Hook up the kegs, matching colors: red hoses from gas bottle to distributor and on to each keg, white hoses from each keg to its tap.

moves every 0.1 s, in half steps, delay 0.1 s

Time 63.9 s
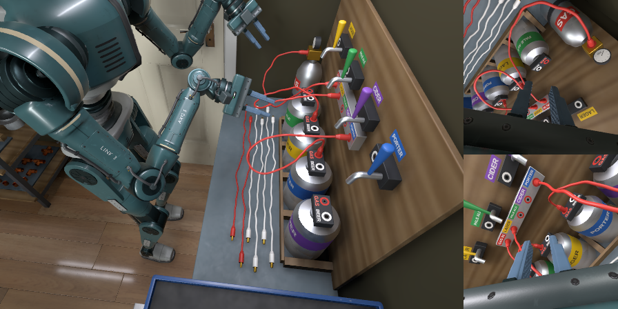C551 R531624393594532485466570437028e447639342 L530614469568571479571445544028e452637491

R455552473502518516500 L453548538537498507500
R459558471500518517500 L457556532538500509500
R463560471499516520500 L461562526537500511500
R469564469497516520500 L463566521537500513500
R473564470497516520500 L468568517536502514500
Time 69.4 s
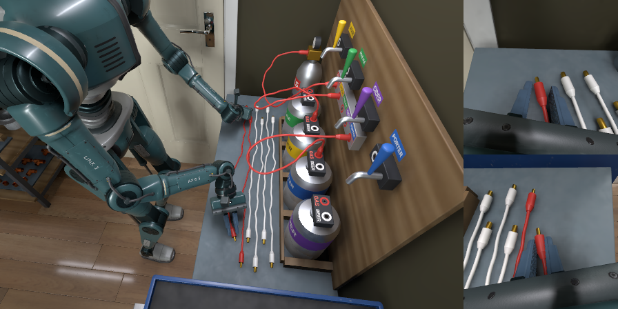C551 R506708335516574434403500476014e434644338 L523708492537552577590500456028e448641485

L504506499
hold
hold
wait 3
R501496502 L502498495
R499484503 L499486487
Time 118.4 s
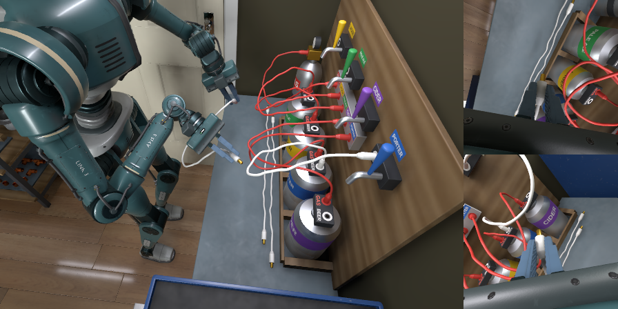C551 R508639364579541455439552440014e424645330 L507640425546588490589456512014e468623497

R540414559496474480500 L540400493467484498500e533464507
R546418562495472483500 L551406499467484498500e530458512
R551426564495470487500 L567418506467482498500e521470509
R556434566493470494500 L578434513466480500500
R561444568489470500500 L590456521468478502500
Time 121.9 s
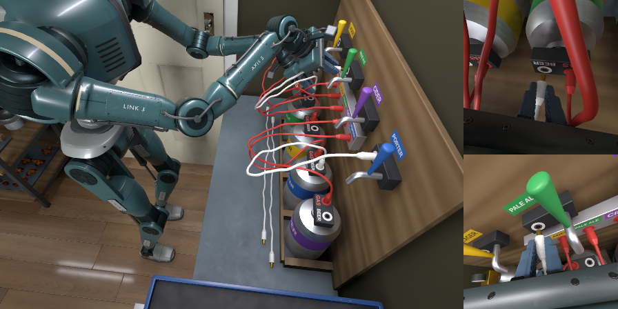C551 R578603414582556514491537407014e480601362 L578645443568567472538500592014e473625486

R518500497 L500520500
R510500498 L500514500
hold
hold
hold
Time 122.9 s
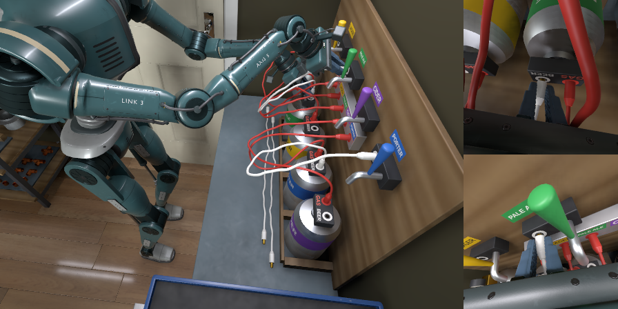C551 R582603414581556514491537408014e481597364 L578649443569567472537500593014e472626486

R542504481497506493500 L492574507507500519500
R542504481 L492574507
R534504482 L492564507
R523502489499502496500 L493546505505500513500
R514502492499502498500 L497526503503500507500
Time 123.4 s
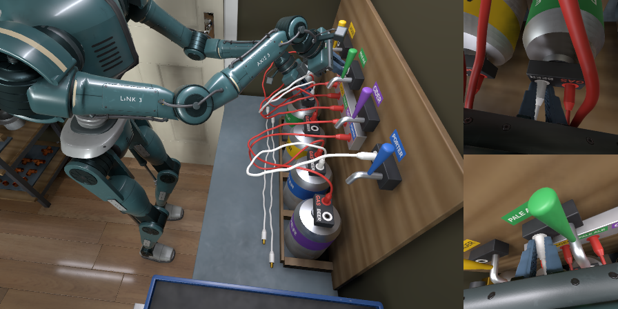C551 R583603414582556514490537407014e482595365 L578650443569567472538500593014e472626485

R507500495499500498500 L498512501502500506500
R502500499 L500502500501500502500
R502500499500500500500 L502500499
hold
hold
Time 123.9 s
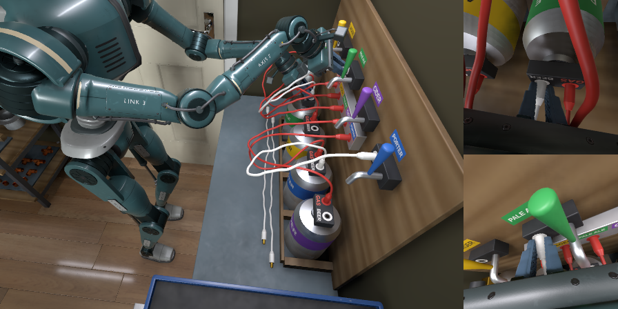C551 R583603414582556514490537407014e482597364 L578650443568567472538500593014e471626486

hold
Le495512481
Le491522461
Le490522452
Le489520451
Le491516450
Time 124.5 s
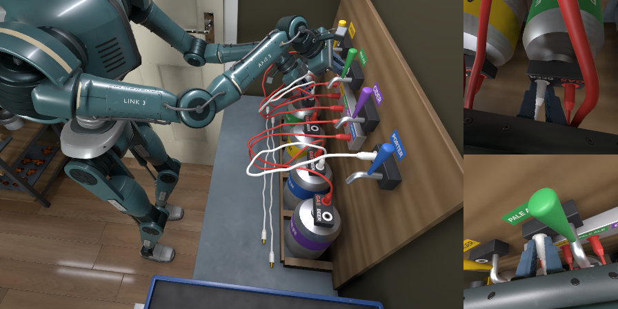C551 R583603414581556514490537407014e482596364 L578651443568568472538500593014e470630480

hold
hold
hold
R502500499499500498514 L502500499499500498514
hold
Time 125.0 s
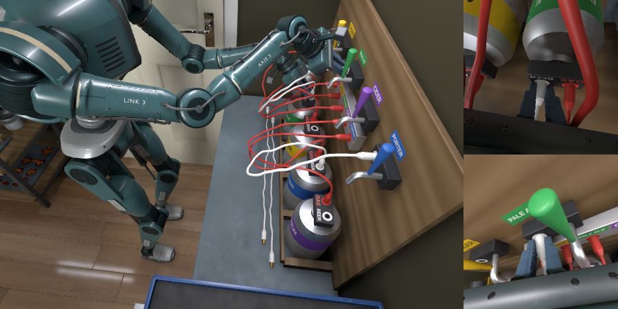C551 R583603414581556514490537407014e482596364 L578651443568568472538500593014e469631473

R500502500500500500500
hold
R496498500 L496498501
R489494498 L491492504
R477490496e493522492 L484482508
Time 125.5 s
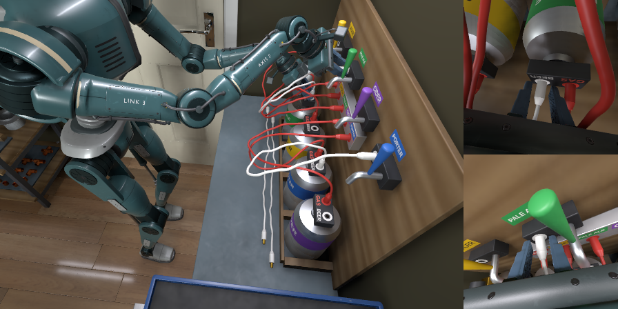C551 R583603414582556514491537407028e482596364 L578650443569567472538500593028e469632473

R462482496 L474472515
R448478493 L464462518
R437480488 L459452520502500499500e481510516
R431486484 L457448523505500496500e479510517
R430490480 L458448525511500489500
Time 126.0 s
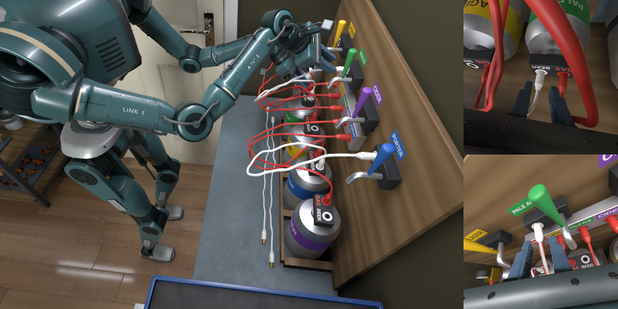C551 R572598412582556514491537407028e479604359 L570642447569567472538499593028e465634477

R429494478501502497500 L459448527517500483500
R430498476503506492500 L462446528524500478500
R432502473504508488500 L462444528527498475500
R433504470505510485500 L460444529529496476500
R435506470504512483500e460552475 L459446527532494477500
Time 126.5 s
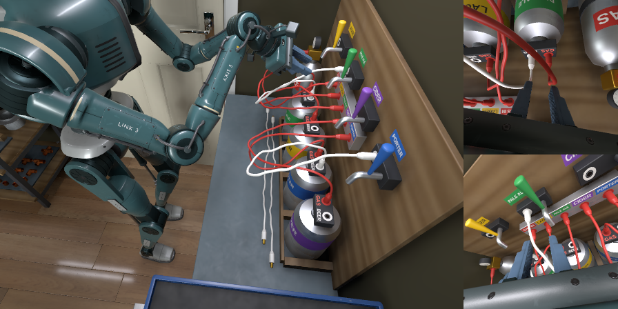C551 R554597406585551512490539409028e473615351 L560627454579558483535478591028e457637484

R436508467506512483500 L457448528532494477500
R436512467507514484500 L455450528531492479500
R437514465509514484500 L451452528532490483500
R439518466509514484500 L448460527533488485500
R441524463509516486500 L443474524534486487500
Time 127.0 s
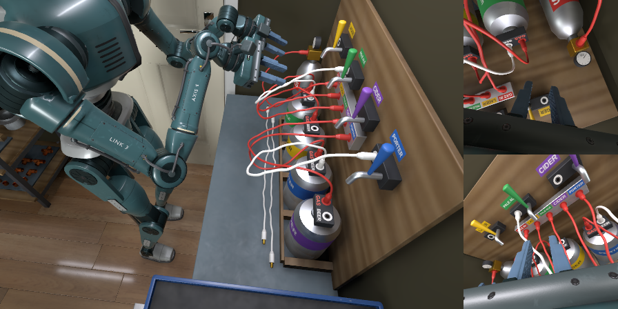C551 R536599397593537504486546413028e462628343 L548614462590544504522447582028e450638492

R443528464511518489500 L439490524533486491500
R445534464510518492500 L437508520535486497500
R447540463509518494500 L440524517535486501500
R451546463510520498500 L446540515534486506500
R454550464510520503500 L449550513533486513500
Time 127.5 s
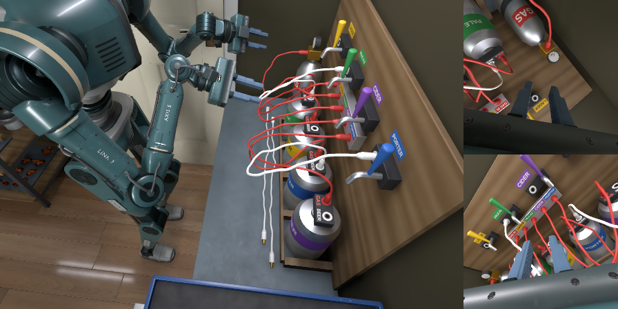C551 R521607387596528493478555420028e447637336 L532612467590533527510423563028e441639497

R456556465507520508500 L453556512533488517500
R465550471506516509500 L461548509525490516500
R483528483 L479528506514496509500
R496508495
R501500502500502500500
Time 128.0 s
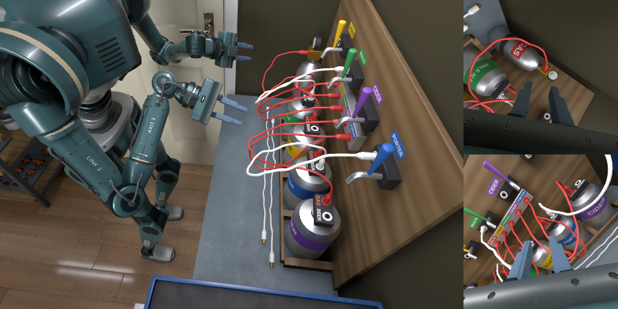C551 R512619379593533481464559427028e435642332 L521624470584534543515411543028e433639499

R501500502
hold
R499502498 L500502500501498502500
R489522489502504506500 L488522503510498509500
R477548479504512511500 L472546505520496518500
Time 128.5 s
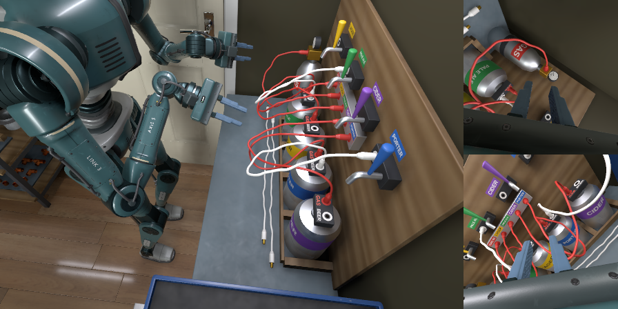C551 R512619379592532480464559428028e435642333 L521624470583535543515411542028e433639499

R471566470503516514500 L462562508525496525500
R471570470501516514500 L462566508526498528500
R476572473502516516500 L469568508525500531500
R479574474500516517500 L471570509525500531500
R483574474500514517500 L476570509523502532500
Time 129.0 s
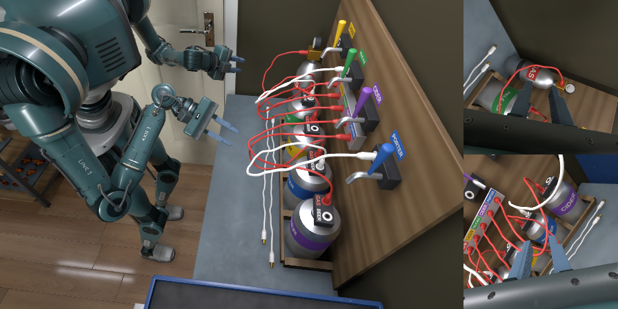C551 R505635373585544470448556435028e426645331 L512639472574542553535409524028e428640500

R485576474501514519500 L481572507521504531500
R490576474499514520500 L488572507521504531500
R492576475498514518500 L495574508521506532500
R497574475498514518500 L501572508521508532500
R501572474499514520500 L507570508519508531500e520500496
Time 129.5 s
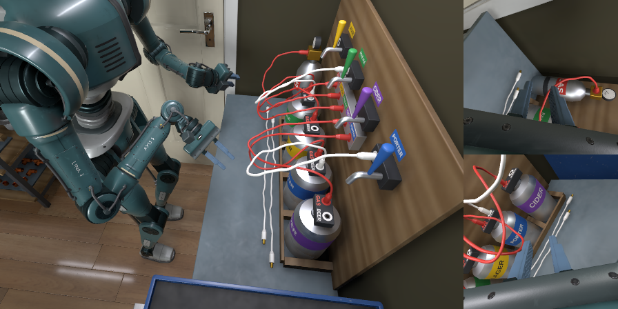C551 R502655366572556459432546443028e419646330 L508658474563550560560420504028e427640500

R505572474499514520500 L516568509519508531500
R509572475498512518500 L525566509519510533500
R515570473497512519500 L533562508519512533500
R521566472497512519500 L540558508517512532500
R528562472497512519500 L546552508516514530500
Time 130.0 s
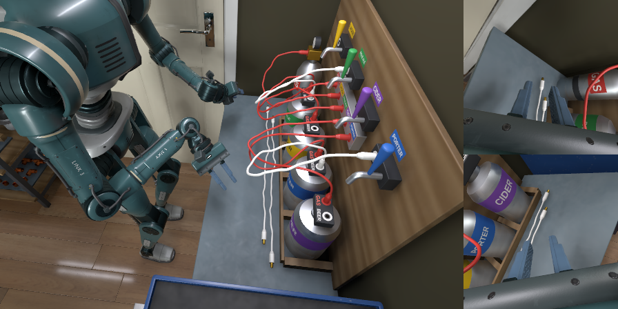C551 R504674359556566450419532451028e420646333 L513676477553555565580442485028e434640497

R531560471497512519500 L549548509516514530500
R540554469497512519500 L552544507519514531500
R545550472497512519500 L558540505517516532500
R549542472497512519500 L560536506516516530500
R553536471496512517500 L561532508516516530500
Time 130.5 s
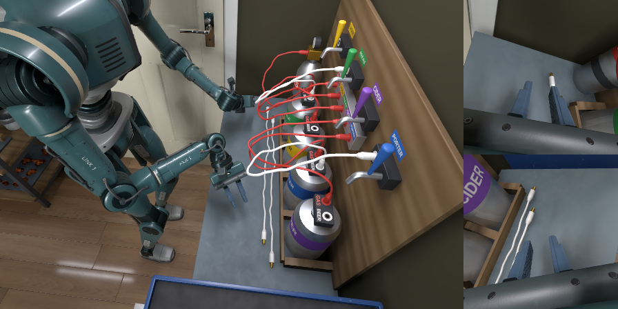C551 R513689351538573442410515460028e431645339 L526689478545559568589470467028e447639490

R556526472495510515500 L560528506515518528500
R554522474495510515500 L559524507512516525500
R544514481497508510500 L546518503509512518500
R531508486498504507500 L533512502506508510500
R518504491 L518506502502504506500
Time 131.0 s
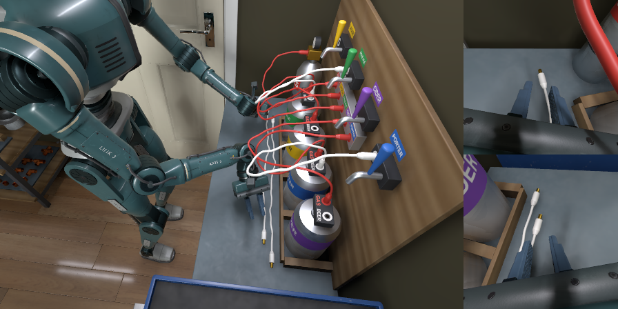C551 R526696344522574437405501469028e449638347 L541696480540560569588497452028e461636481

hold
hold
hold
hold
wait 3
R498498501
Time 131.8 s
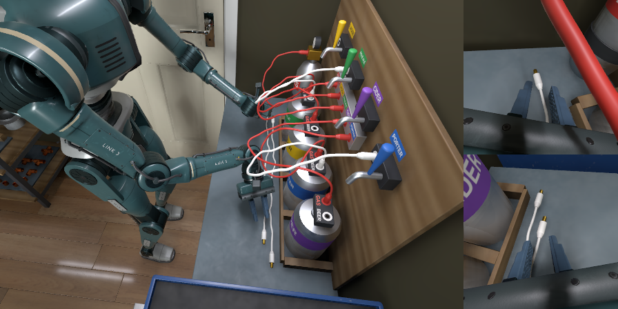C551 R529697343520575437405500469028e451637348 L544697480540560569587499450028e463635480

hold
R500500500
hold
R501502497 L501502502
R504506488 L506508510
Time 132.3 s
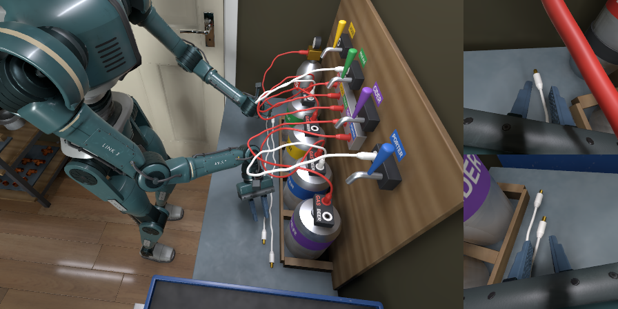C551 R529697343520575437405500469028e451637348 L544697480540560569587499450028e463635480

R509514473 L512516521
R511522457 L521526531501502502500
R513530450 L524534534
R509532458500502500500 L519536527
R507532474 L511532517
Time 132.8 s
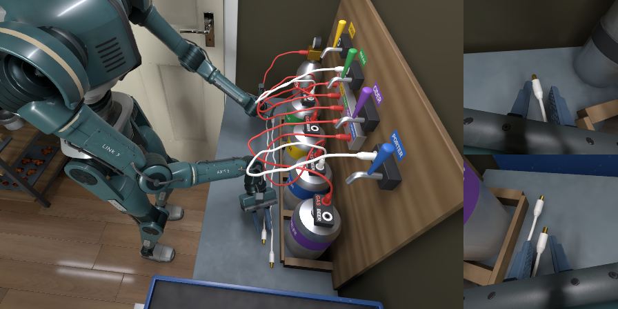C551 R531702334520574436405500469028e453635346 L548703487540560569587500450028e466633478

R505528490 L506528509
R501522497 L501522504
R500514500 L500514500
R500510500 L499508498
hold
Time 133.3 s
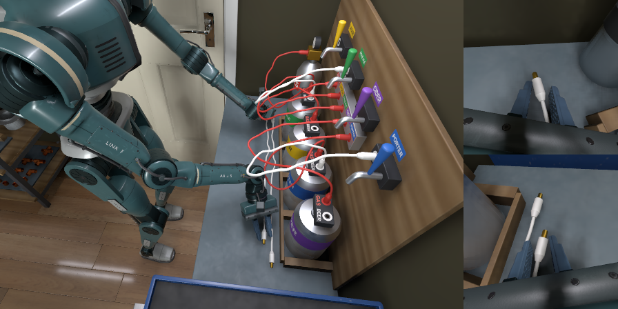C551 R532708332520574436405500470028e456633348 L549709489540560569586500450028e469632472

hold
R500506500500500500472
hold
L501506497
hold
hold
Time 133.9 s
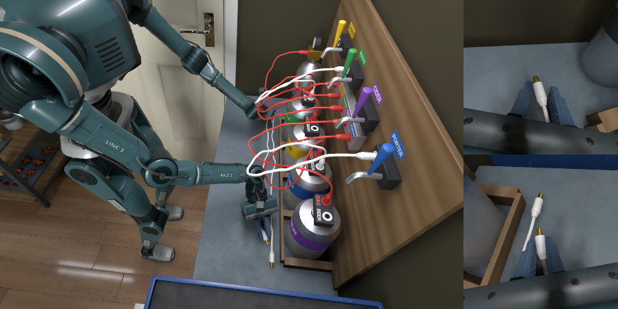C551 R532708332520574436405500470015e457633349 L549709489540560569586500450028e469632471

hold
L500506500498500501472
hold
hold
L502506499
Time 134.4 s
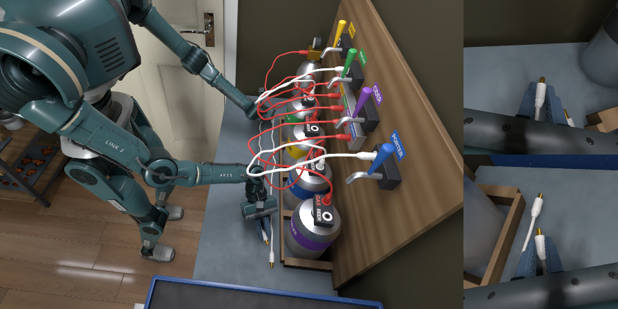C551 R532708332520574436405500470014e457633349 L549709489540560570587500450015e469632471

hold
hold
R496498500 L497496499
R488488503 L491486499
R472470505 L475468503
R454456507 L460456503
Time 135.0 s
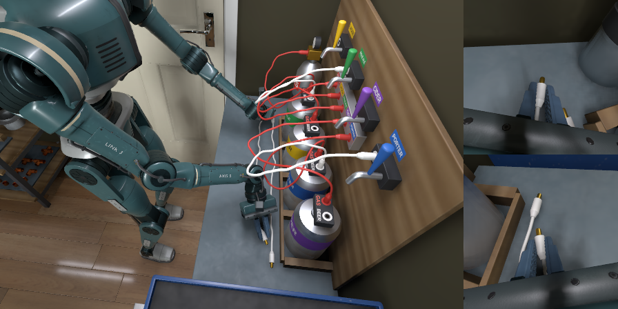C551 R531707332520574436405500470014e455634347 L548708488540560569586500450014e467633474

R432456514502500499500 L442456499
R417460518504500499500 L429460493
R406470524509498494500 L420468486502502499500
R406476528515498490500 L419474480503504497500
R409474536524500484500 L423476468505506492500
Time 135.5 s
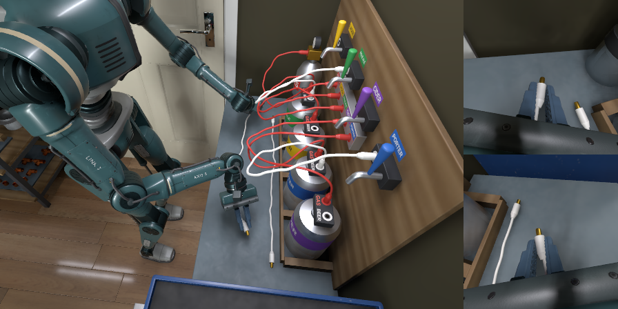C551 R513696336523576439405504469014e434643336 L533697487541560569586500449014e453637491

R420466542529500482500 L430474459506508489500
R442450549533498481500 L437470449508512488500
R464434551534498482500 L446462444508514488500
R485418551534498482500e463500497 L458454441508514488500
R502410549536496482500e481502505 L469444441508516488500
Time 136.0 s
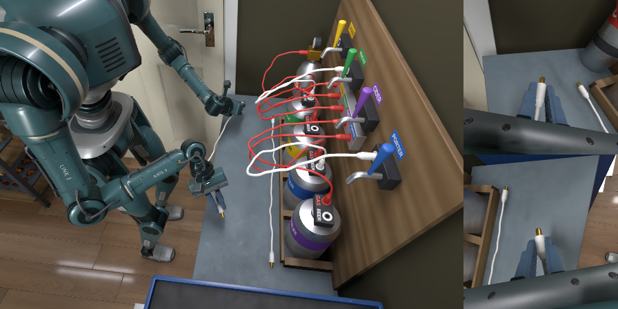C551 R495685347537584461408527472014e412646329 L515689476553552567581495441014e441639496

R513406544536496482500e497502508 L476436443509516490500
R518402540535496484500e511502511 L482428449508518493500
R522400541535496486500 L491422454506520493500e493502498
R524400540537494485500 L495418461507520495500e473510491
R527402541537494485500 L500416466505520496500e462516485
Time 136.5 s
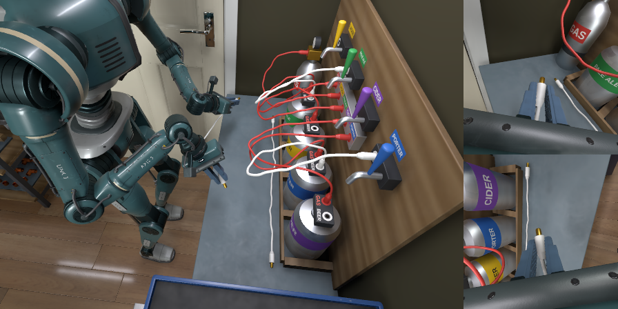C551 R498659359551586490415548481014e412646331 L509671462567543561569493428014e440639496

R529402540538496487500 L505414470503520497500e460516481
R531402540537496490500 L509414475502520499500e467514481
R533402541538496492500 L513412478501520502500e491506488
R536406542538496494500 L516414481501522502500e517498500
R541408544539496495500 L521414483499522503500
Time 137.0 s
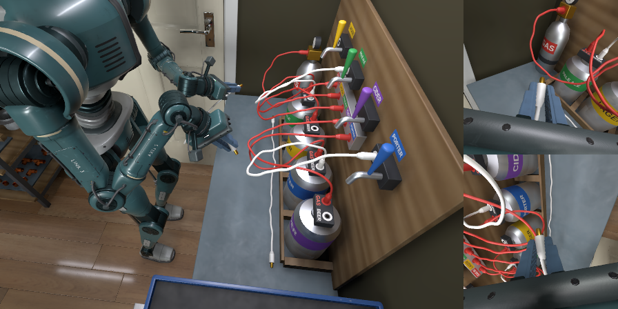C551 R505633369559578521421561496014e426646340 L510648454577541548555494417014e432643492

R545410545538496498500 L526416483497520503500
R552414546539498500500 L530418484497520503500
R559424548538502504500e574464531 L537422485497520503500
R565432550537504507500e570460509 L542424488496520506500
R573446549537506511500e563460508 L551428489494520507500
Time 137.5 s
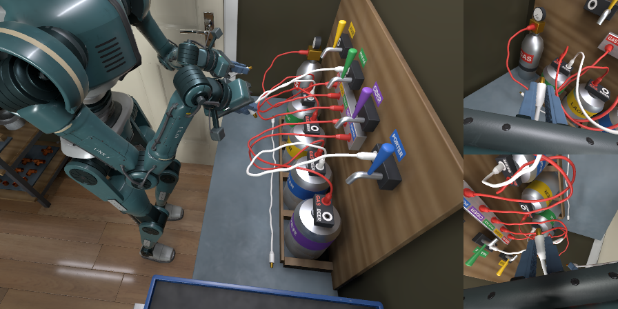C551 R518611382559565548421560517014e447639352 L518626450584544532538493408014e444640491

R581460548536510514500e556460521 L559434492494520507500
R588478549531514518500e549462515 L566442493493520505500
R589494547527518520500e540464519 L571450496493520505500
R589516540524522523500 L577458498493518505500e554462507
R588534539520526524500e524474523 L582466502494518507500
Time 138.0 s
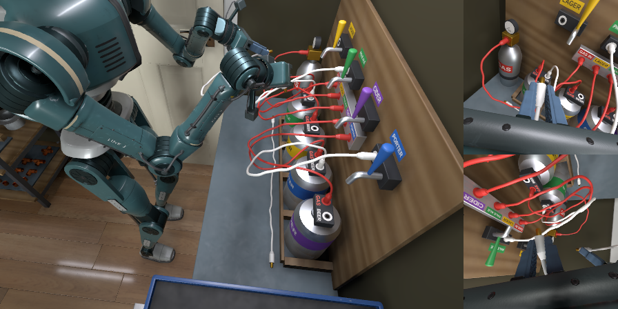C551 R540601395556557560417540540014e462628355 L534609448585550514522490403014e460634488

R583554532516528524500e519480510 L585476508492520507500
R576566524513530523500e513484510 L585482510491520506500
R567580519511530522500e510490503 L585490514491518506500
R559588513508532520500e506492504 L586496518491518506500
R553596505506534521500e502496510 L587502520491518506500
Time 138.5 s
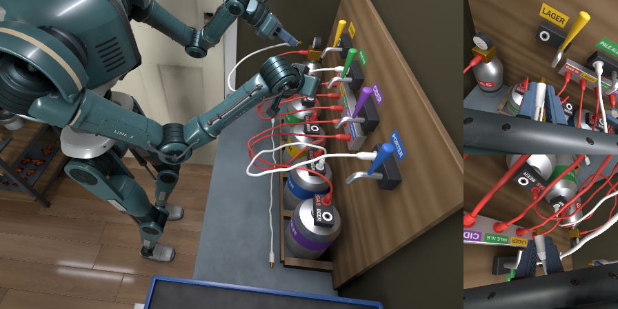C551 R560615403557560556424514563014e467622360 L556603449583555495505484402014e471625489

R546594501505532517500e505494502 L583506519491518506500
R538588498503526514500e506494498 L576508518493516505500
R531578492502518510500 L567508512495512504500
R521560494500510506500 L550508506496508501500
R514540492 L533508502498504501500
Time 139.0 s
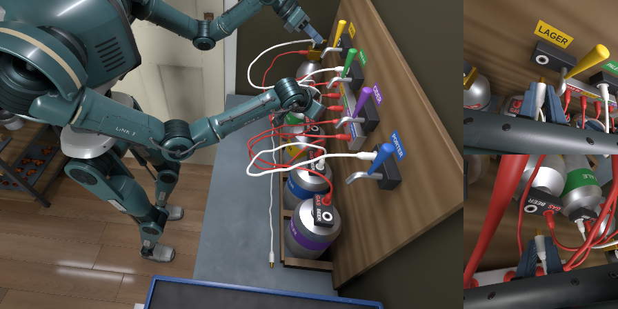C551 R572636404561566544441501580014e469620361 L576603454578558479492476403014e479617489

R506526493501502502500 L515506500
hold
hold
hold
hold
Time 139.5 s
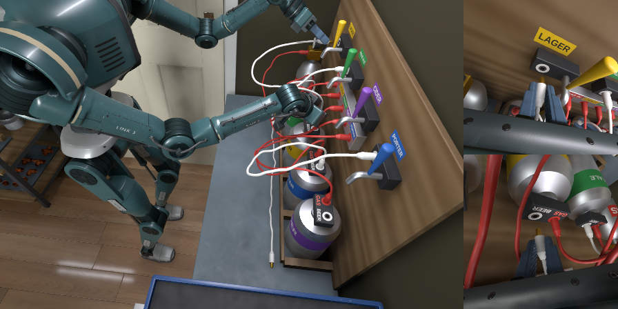C551 R573640404562566542443501582014e469620361 L580604454578558477490475404014e480615489

hold
L504504500
hold
hold
hold
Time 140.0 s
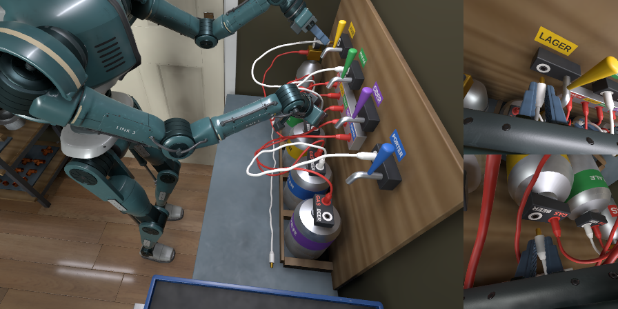C551 R573640404562566542443501582014e469620361 L581605454578558477490475404014e480615489

hold
hold
hold
hold
R502520495
R502528495500498504500 L504502500
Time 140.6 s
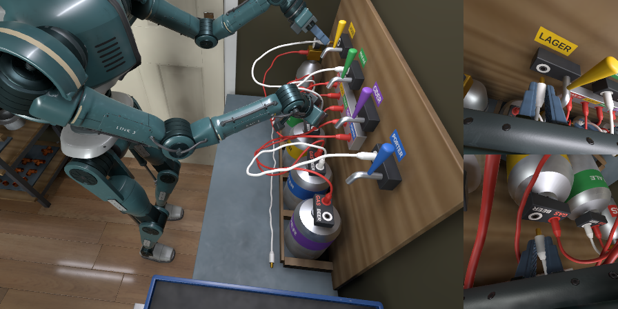C551 R573640404562566542443501582014e469620361 L581604454578558477490475404014e480615489

R502532495 L513502499498500501500
R502530495 L521500498
R500528496 L523500498
R500524496 L519502499
R500524496 L519500499
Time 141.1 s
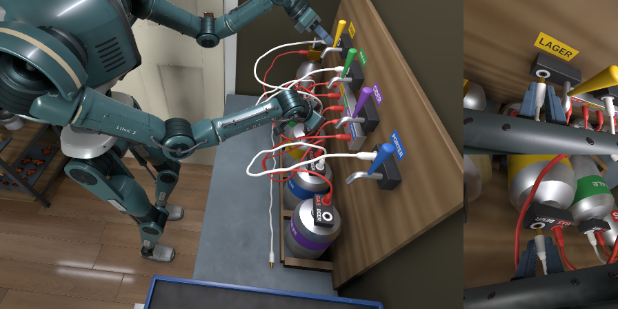C551 R574645404560567543443500582014e469620361 L584605454578558476490475404014e482613487

R500524496 L518500497
R500522496 L514502499
L510504498
hold
hold
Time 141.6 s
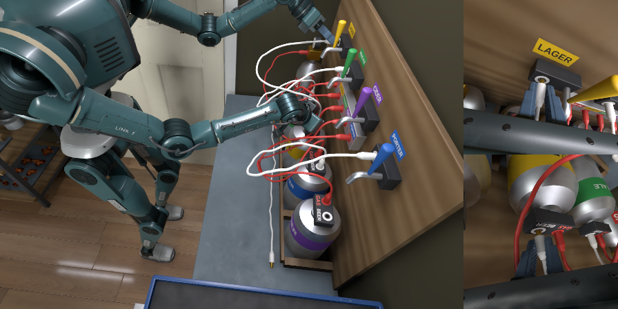C551 R574647404561566543442500582014e469620361 L586604454578559476490475404014e483612486

R500532496498500505500 L516502498
R498546494497500508500 L525502497499500498500
R495558493495498510500 L529502497499500496500
R494568491494498513500 L533502496500498494500
R492580490494498517500 L539502495499498492500
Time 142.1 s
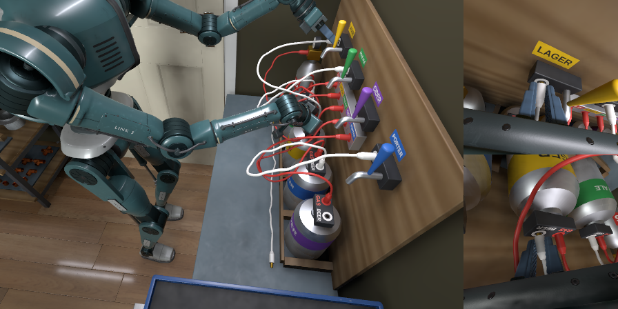C551 R574648404561567543443500582014e469620361 L588604454577559476490474404014e484610486

R489590489493500520500 L540502497
R489590489491500521500 L535500497
R489580489 L533500498e504492500
R493560492495498515500 L525500499e502492510
R496540495497498510500 L514502499499498498500e499494513
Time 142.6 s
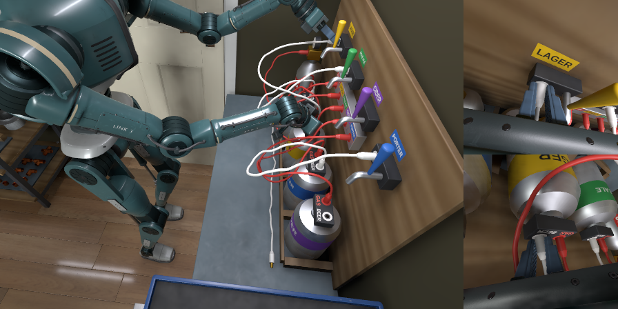C551 R574650404561567542443500582014e469619361 L589604454578558476489475404014e485610485

R499526496498498505500 L510502498500500500500
R500516496499498503500 L506502498
R502514495
hold
hold
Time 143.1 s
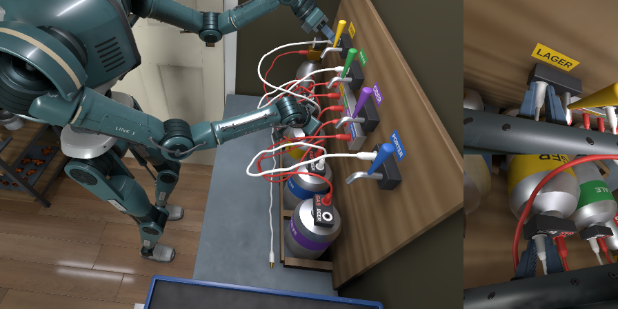C551 R574650404561567543443500582014e468621361 L589604454578558476490475404014e485609488

R502502499500500500500 L502502499
L502502499500500500500
hold
hold
R500500500 L500500500
hold
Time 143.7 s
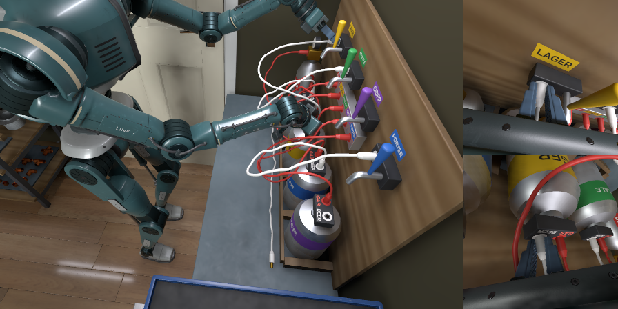C551 R574650404561567543443500582014e468621361 L589604454578558476490475404014e484609488

hold
hold
R500500500500500500514 L500500500500500500514
hold
hold
hold
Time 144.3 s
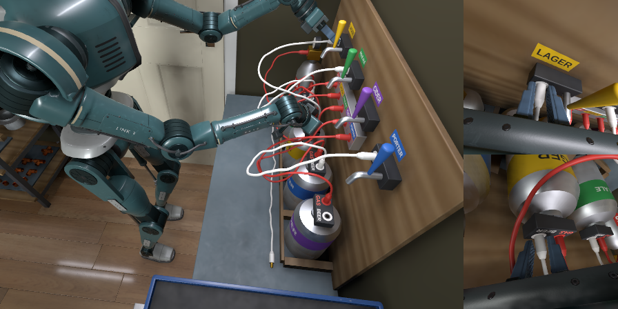C551 R574649404561567542443500582026e468621361 L589604454578558476490475404023e484609488

hold
R495502493501498502500 L494496502
R487496488 L484490502
R475474480 L465482503
R462452474498496501500 L445476502500498500500
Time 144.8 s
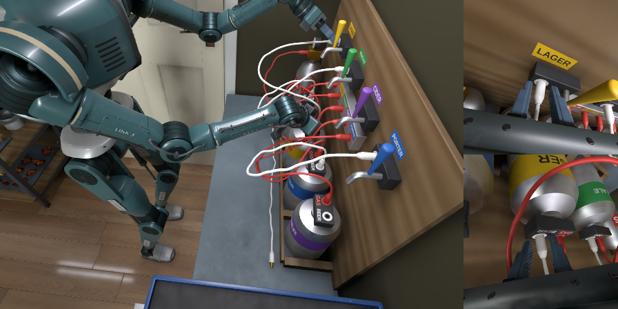C551 R572648402560567543443499582028e467622361 L586602454578558476490475404028e484609489

R450430472496492495500 L425474501501494497500
R445416470494486490500 L416478499502488495500e468528523
R441410469490480485500 L412486494504484494500e467534515
R436408469486476482500 L410492490505480492500e468534511
R433410470481474479500 L410500490505478490500e466534507
